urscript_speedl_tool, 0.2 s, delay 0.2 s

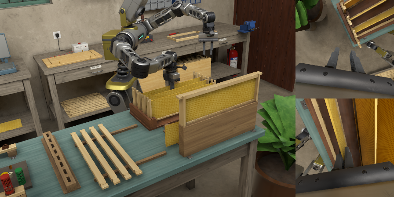R 100 681 1556, 0 100 0, 48 0 -88, 3. L 335 499 1688, 0 100 0, -98 0 20, 30. Base. Camera 801, -3 42 91, 100 6 0

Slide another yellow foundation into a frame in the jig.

speedl(in_tool([0.002, -0.001, -0.002, -0.04, -0.01, 0.00]), a=5) # right
rq_move(200) # right
speedl(in_tool([0.000, 0.000, 0.000, 0.00, 0.00, 0.00]), a=5) # left
rq_move(185) # left
set_base([0.000, 0.000, 0.00])
